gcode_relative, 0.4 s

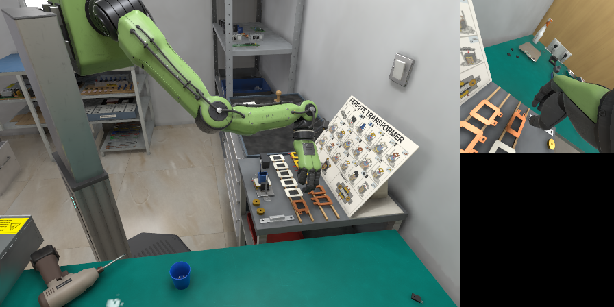R 393 -574 955, -10 4 -99, -54 -84 2, 19, tips 15 29 125, 23 64 125, 6 63 125, -10 40 66. Base. Camera -227 -961 1519, 53 65 -54, 77 -64 -1

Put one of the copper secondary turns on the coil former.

G91 G1 X0.2 Y-0.5 Z-25.7 A0.0 B0.0 C0.0 S19.3
